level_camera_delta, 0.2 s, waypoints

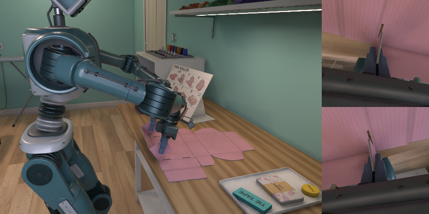R 7 482 927, -25 97 -5, 21 0 -98, 2. L -40 481 1152, -24 97 -5, 21 0 -98, 2. Base. Camera 530, 0 31 95, 100 -1 0

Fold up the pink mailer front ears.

R507503501495500518498 L506506503498500519498
